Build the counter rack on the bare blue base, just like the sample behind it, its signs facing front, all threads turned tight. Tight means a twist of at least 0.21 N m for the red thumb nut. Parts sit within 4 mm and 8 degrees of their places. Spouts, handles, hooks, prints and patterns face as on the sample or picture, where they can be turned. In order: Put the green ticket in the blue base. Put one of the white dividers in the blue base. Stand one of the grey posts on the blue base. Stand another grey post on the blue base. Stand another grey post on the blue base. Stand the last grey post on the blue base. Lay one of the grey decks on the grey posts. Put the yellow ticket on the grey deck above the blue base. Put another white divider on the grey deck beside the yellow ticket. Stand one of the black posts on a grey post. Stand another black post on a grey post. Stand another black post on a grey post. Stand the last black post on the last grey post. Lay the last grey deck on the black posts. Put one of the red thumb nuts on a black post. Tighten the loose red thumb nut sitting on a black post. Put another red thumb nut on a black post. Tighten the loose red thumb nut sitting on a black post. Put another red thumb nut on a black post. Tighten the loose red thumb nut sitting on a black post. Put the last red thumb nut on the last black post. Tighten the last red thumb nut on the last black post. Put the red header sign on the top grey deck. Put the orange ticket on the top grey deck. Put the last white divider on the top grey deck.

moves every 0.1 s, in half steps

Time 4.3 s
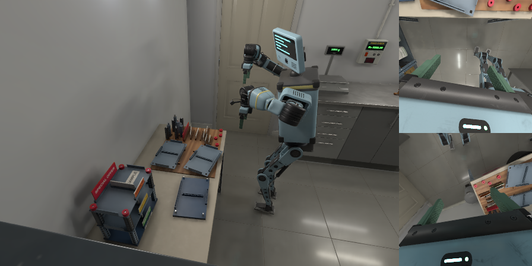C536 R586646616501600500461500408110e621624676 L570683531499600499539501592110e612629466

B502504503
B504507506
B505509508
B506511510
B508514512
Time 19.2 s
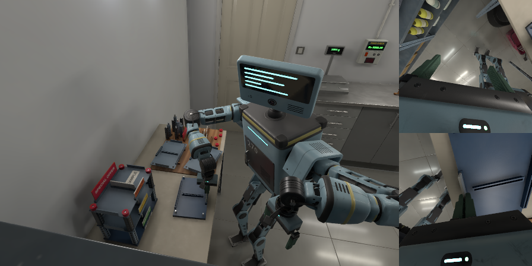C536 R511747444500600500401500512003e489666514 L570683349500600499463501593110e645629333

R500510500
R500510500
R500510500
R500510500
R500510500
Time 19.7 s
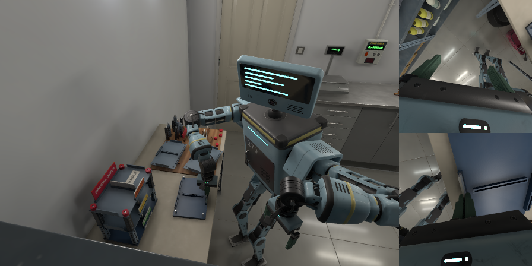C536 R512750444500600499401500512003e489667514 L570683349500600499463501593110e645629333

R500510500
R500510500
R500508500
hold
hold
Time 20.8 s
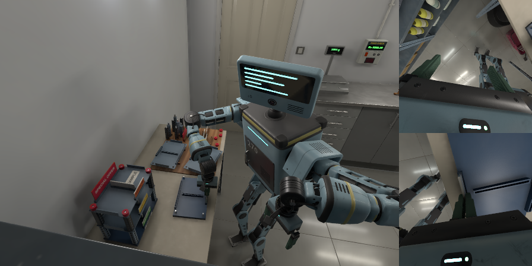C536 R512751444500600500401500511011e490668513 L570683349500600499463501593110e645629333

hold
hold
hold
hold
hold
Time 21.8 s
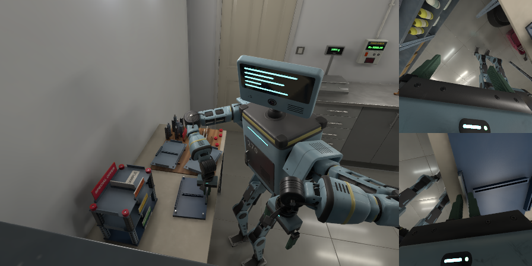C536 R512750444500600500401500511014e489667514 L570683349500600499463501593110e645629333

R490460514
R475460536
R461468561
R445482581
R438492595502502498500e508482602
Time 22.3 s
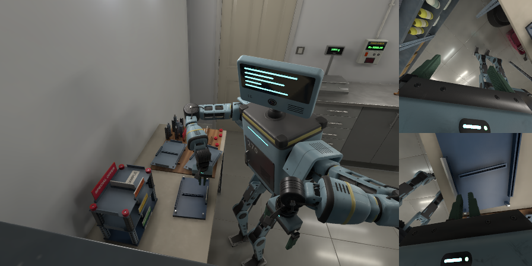C536 R503741457500600499401500511014e489661529 L570683349500600499463501593110e645629333

R442498605e516484606
R448500609e526488610
R458502613500502500500e534494609
R464500615e542494607
R472504618e550498603
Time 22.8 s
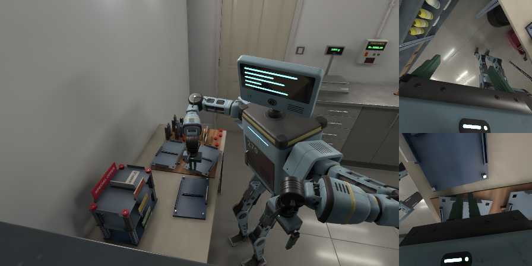C536 R490741487501600499401501513014e496659560 L570683349500600499462501593110e645630333

R474500618502502502500e560498599
R480502620502502500500e566500593
R482500620
R486502620502502500500
R486498618
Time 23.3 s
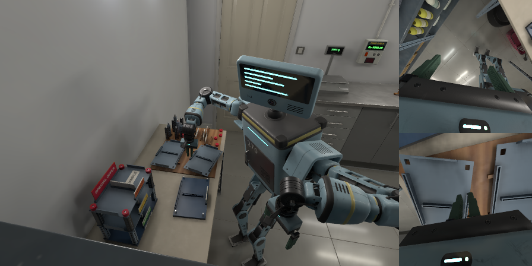C536 R484741517501600500401501514014e515659585 L570683349500600499462501593110e645630333

R490502620500502500500
R494502622
R500502622502502500500
R504502620502502500500
R508502620502502500500
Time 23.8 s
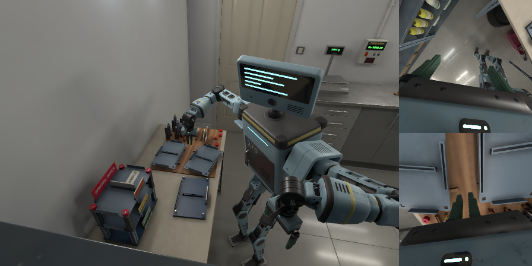C536 R483741553501600500401501516014e539661600 L570683349500600499463501593110e645630333

R514500620e577512531
R524500618500502500500
R532502615500502500500
R538504611
R538504599502502500500e566506509
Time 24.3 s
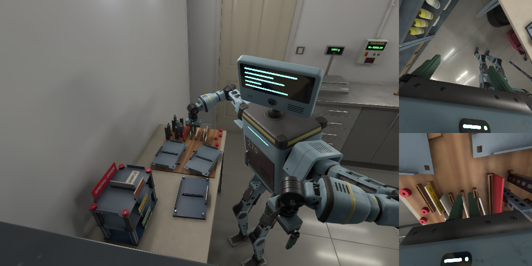C536 R490742585501600500402501518014e560663606 L570683349500600499463501593110e645629333

R531506580e550508505
R523508560e530506502
R513510538
R508510518
R502504506500500500500
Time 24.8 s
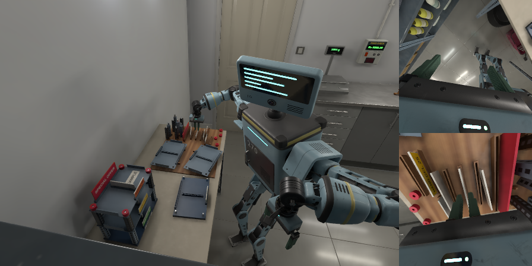C536 R495744600501600500402501518014e568665607 L570683349500600499462501593110e645630333

hold
hold
hold
hold
R500508500
R500518500
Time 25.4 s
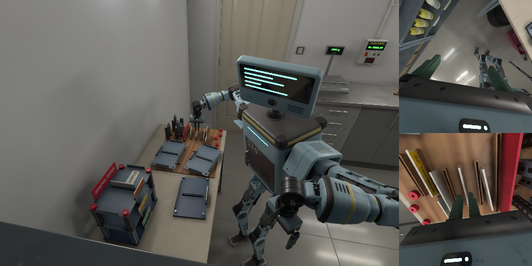C536 R495745600501600500402501518014e568664607 L570683349500600499463501593110e645630333

R500530500
R498536500
R500532500
R500522500
R500510500
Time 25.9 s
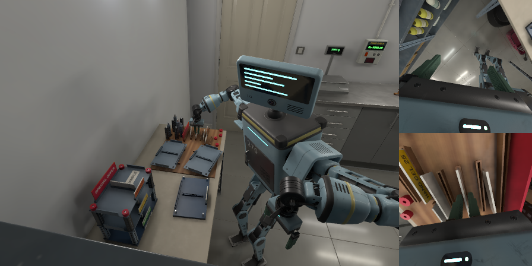C536 R495753600501600500402501518014e564664607 L570683349500600499462501593110e645630333

hold
hold
R500500500
R500500500500500500486
hold
hold
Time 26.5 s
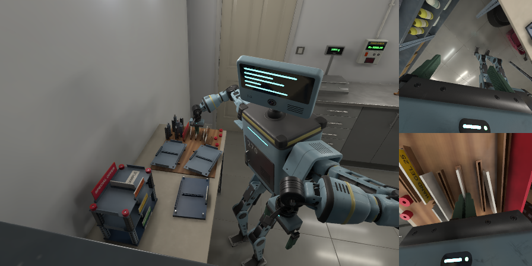C536 R495753600501600500402501519003e564664607 L570683349500600499463501593110e645630333

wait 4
R500498500
R500496500
R500492500e504508500
R500490500
R500490500
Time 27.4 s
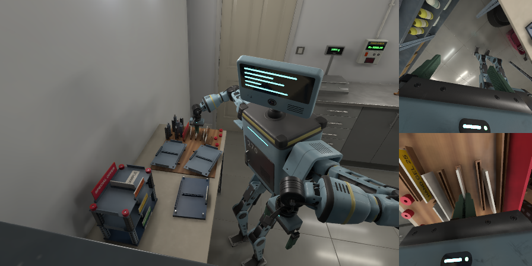C536 R495751600501600500402501518003e565665607 L570683349500600499463501593110e645629333

R500490500
R500490500
R500492500
R500492500
R500492500
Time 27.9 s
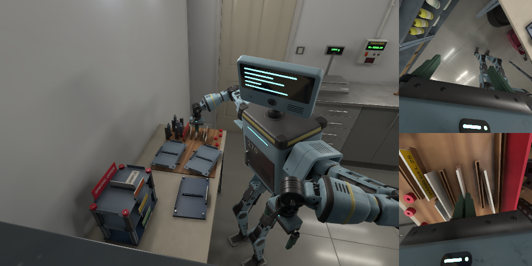C536 R495749600501600500402501518003e566665607 L570683349500600499463501593110e645630333

R500494500
R500496500
hold
hold
hold
R500492498
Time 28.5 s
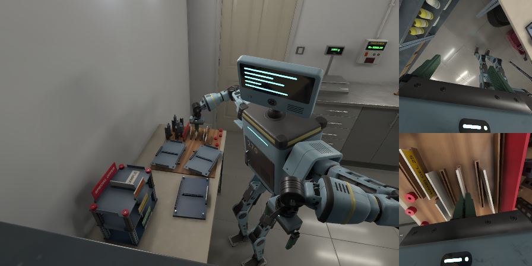C536 R495748600501600500402501519003e566665607 L570683349500600499463501593110e645629333

R498482494
R494474482
R485470466500502500500
R475472440500508500500
R467480415500518500500e452500495
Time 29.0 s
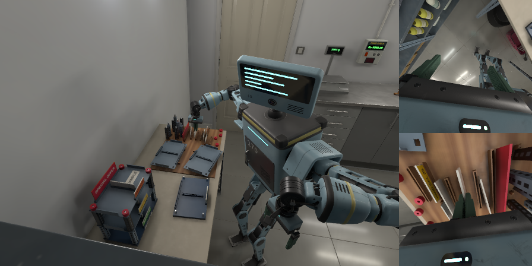C536 R493742595501600500402501520003e564664607 L570683349500600499463501593110e645629333

R460488397500526500500e436500491
R458492387500534500500e426496487
R466496381500538500500
R472498378500538500500
R480498378498538500500
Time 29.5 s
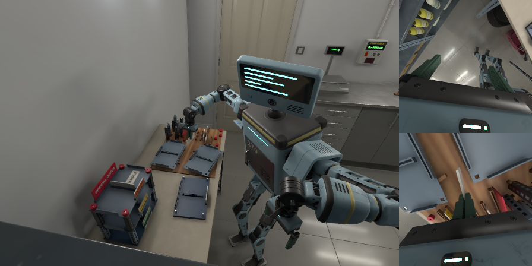C536 R483739561501600501413501550003e543662602 L570683349500600499462501593110e645629333

R484496378498540500500
R488496376500540500500
R492498376500538500500
R494498376498538502500e413484437
R496496376498540502500
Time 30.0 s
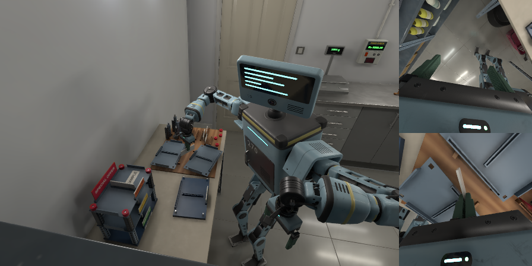C536 R480739527501600501437500578003e519659588 L570683349500600499463501593110e645629333

R498496376500540500500
R504500376500538498500
R504498376498538500500
R506500378498540502500e436496401
R510502378500540500500
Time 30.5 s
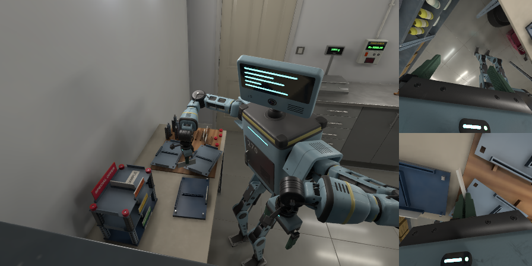C536 R481739493501600500469500595003e498657564 L570683349500600499462501593110e645629333

R516502378500538500500
R520502378498538500500
R526506382498538500500
R528510388500534500500e480510390
R528516398500526502500e490510398
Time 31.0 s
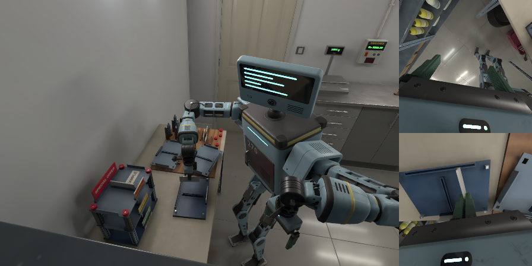C536 R486740463502600500501500600003e489660533 L570683349500600499463501593110e645630333

R523520420500516502500e497514420
R515522446498508500500
R508522472
R504516488
R502510496
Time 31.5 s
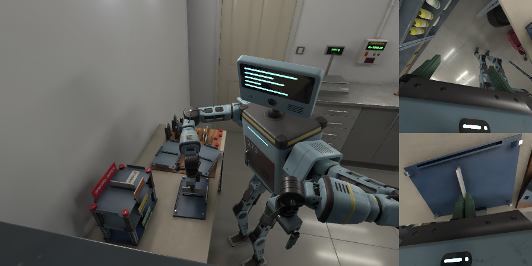C536 R491746447501600500512500599003e489664520 L570683349500600499463501593110e645629333

R500504498
hold
hold
hold
R500502502
R500504500
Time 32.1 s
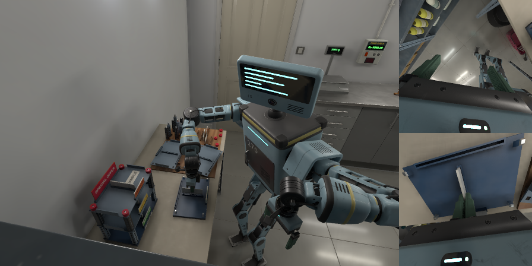C536 R491747447501600500511500599003e489665520 L570683349500600499463501593110e645629333

R500508500
R500510498
R500510500
R500508500
R500510500
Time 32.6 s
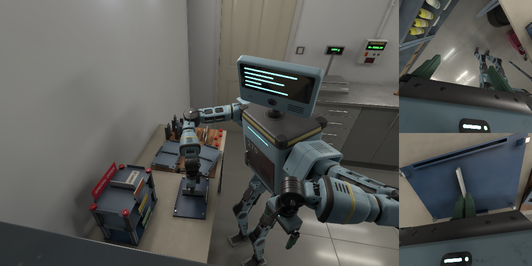C536 R491749447501600500511500599003e489666519 L570683349500600499463501593110e645629333

R500510500
R500510500
R498508500
R500510500
R500510500
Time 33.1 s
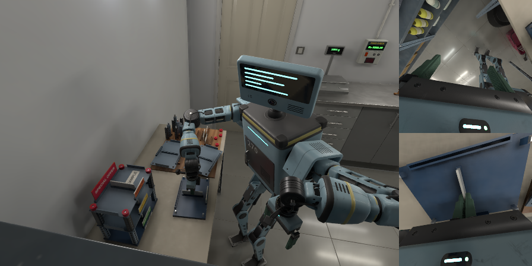C536 R491751447501600500511500599003e489668519 L570683349500600499463501593110e645629333

R500506500
hold
hold
R500500500
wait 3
R500500500500500500511
hold
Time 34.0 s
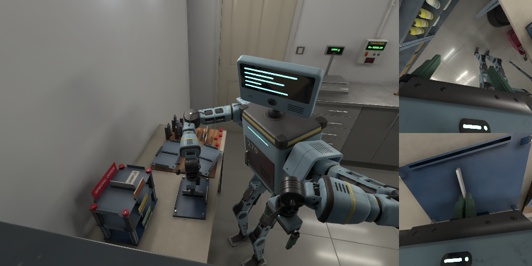C536 R491752447501600500511500599011e489668519 L570683349500600499463501593110e645629333

hold
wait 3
R500492500
R500482500
R498464508
R494452520502500500518
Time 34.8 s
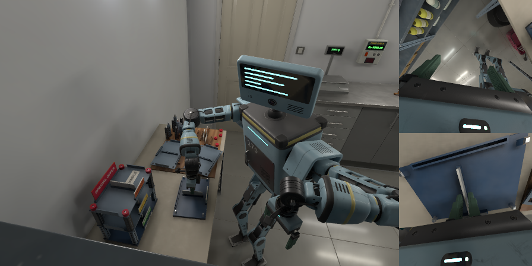C536 R491748447501600500511500599014e489665520 L570683349500600499463501593110e645629333

R489452546
R483458574
R480468600
R476476614e518476612
R476480620500502500500e528478614
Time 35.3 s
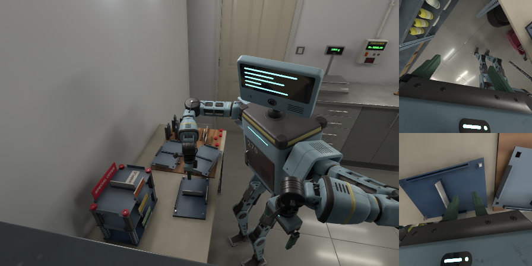C536 R486737469501600500511499599032e490658542 L570683349500600499463501593110e645630333

R478480618
R478482618500502500500
R478484620
R480482620502502500500
R482482620502502498500
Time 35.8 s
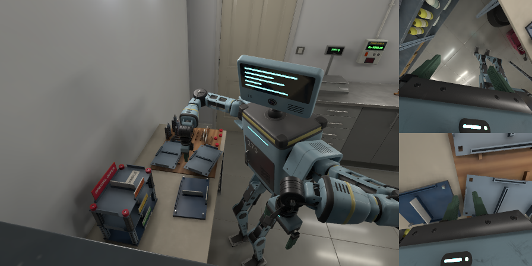C536 R480732502501600500513500599032e504656572 L570683349500600499463501593110e645629333

R480482620e569496583
R480482620500502500500e571498573
R482482620
R482484620502502500500
R480484620502504500500
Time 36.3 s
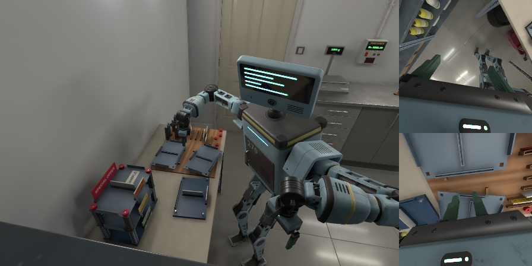C536 R474727535501600500515500599032e524658592 L570683349500600499462501593110e645630333

R480484620
R480486620
R480486620500502500500
R480486620
R480488620502502500500
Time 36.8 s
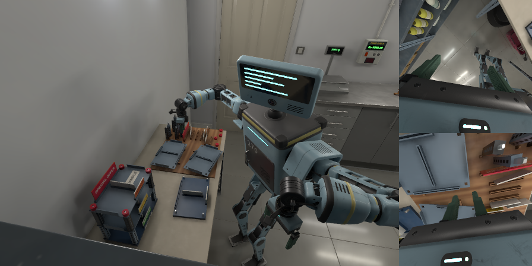C536 R469723568501600499517500599032e538660600 L570683349500600499463501593110e645630333

R478492616
R480494606
R483498586
R489502566
R493504540
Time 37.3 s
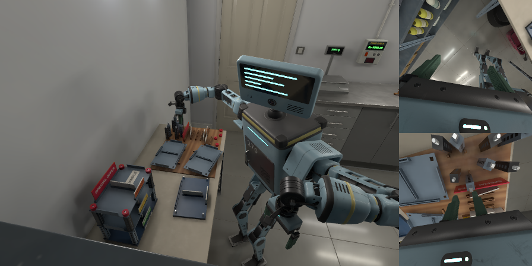C536 R464721593501600500518500598032e540660601 L570683349500600499463501593110e645630333

R496506520
hold
R498502500
hold
hold
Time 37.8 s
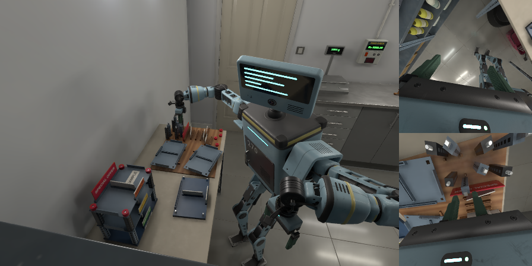C536 R463722597501600501518499598032e540660601 L570683349500600499463501593110e645630333

hold
R500508500
R500516500
R500526500
R498536500
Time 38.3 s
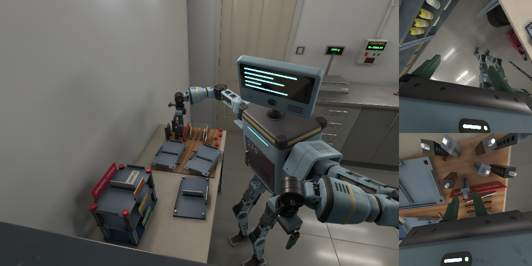C536 R463727597501600501518499598032e539660601 L570683349500600499463501593110e645630333

R498546500
R500550500
R500550500
R500544500
R500532500
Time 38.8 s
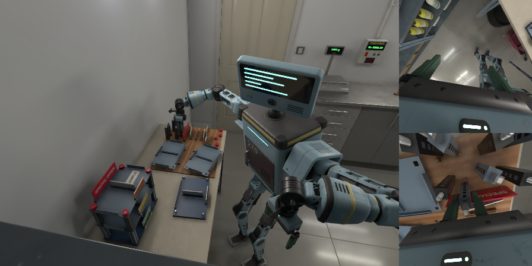C536 R463739597501600501518499598032e536661599 L570683349500600499463501593110e645630333

R500520500
hold
R500502500
hold
hold
R500500500500500500468
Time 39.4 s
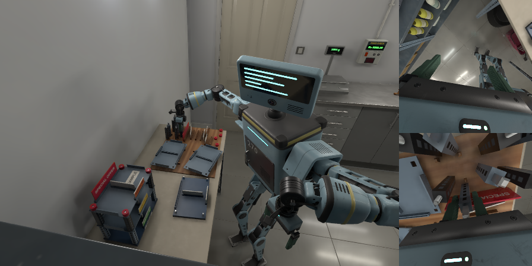C536 R463741597501600501518499598029e536661599 L570683349500600499463501593110e645630333

hold
hold
hold
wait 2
R502490500
R502476500
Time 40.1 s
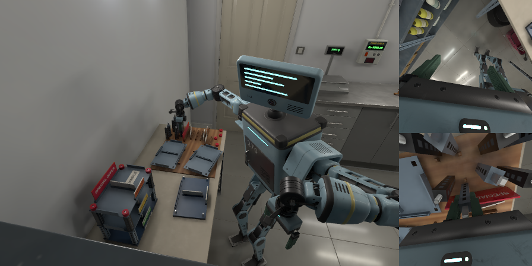C536 R463740597501600501518499598021e536661599 L570683349500600499463501593110e645630333

R500454500
R498436498
R500420496
R502412488
R505420466
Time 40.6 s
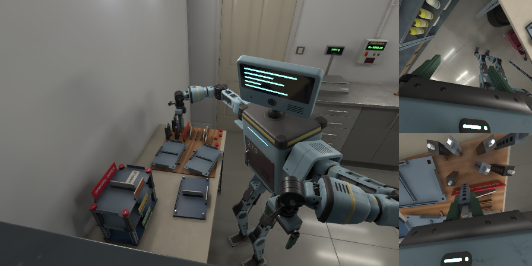C536 R463720595501600501518499598021e540660601 L570683349500600499463501593110e645630333

R511436440
R515456414
R518476392
R520494382498498498500
R522504380
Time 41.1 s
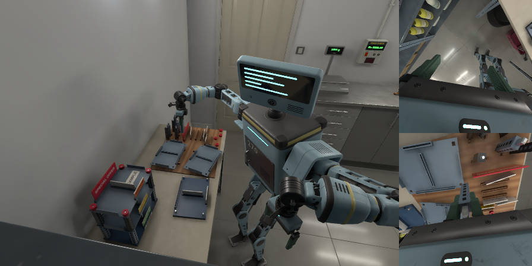C536 R468712568501600501517499599021e539659600 L570683349500600499462501593110e645630333

R522510378
R522512378500498500500
R522512378
R524512378e443492467
R524510380e439486461
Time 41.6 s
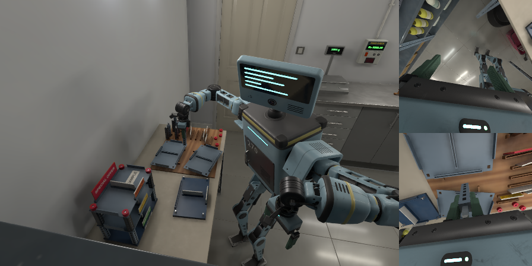C536 R474715538501600501516499599021e526658594 L570683349500600499463501593110e645629333

R524508380498498500500
R526512380
R524510380
R524512380
R526512380500498500500e431492413
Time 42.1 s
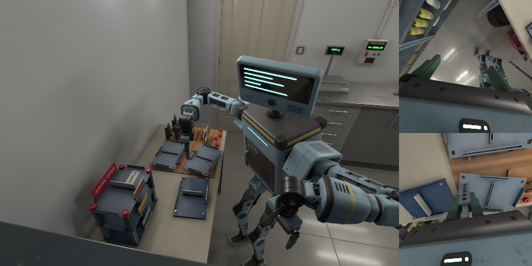C536 R481718505501600500515499599021e507656577 L570683349500600499462501593110e645630333

R526510380e436492407
R526508380e442496401
R528512382498498500500e448502395
R528512382e456504391
R530510381e466506385
